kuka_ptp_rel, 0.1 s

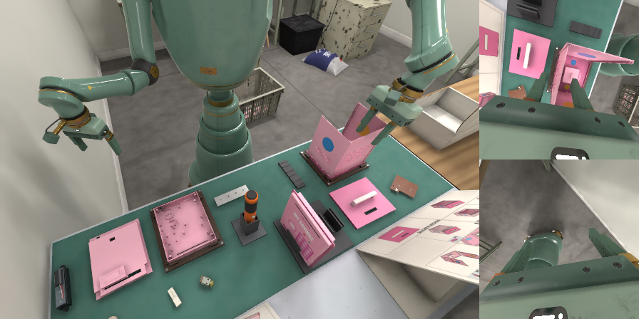R joints 28 -7 17 92 105 148 101, 463 -293 90, 0 0 -100, 0 -100 0, 110. L joints 39 93 -55 98 123 -71 -35, 368 514 191, 16 -22 -96, -82 -58 0, 46. Torso joints 407. Camera 860 218 637, -61 -9 -79, -15 99 1

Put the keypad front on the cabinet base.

R: PTP_REL {A1 0.05, A2 0.00, A3 0.01, A4 -0.11, A5 0.05, A6 -0.09, A7 0.07}
L: PTP_REL {A1 1.04, A2 -1.26, A3 2.18, A4 0.44, A5 -0.88, A6 -2.83, A7 6.74}
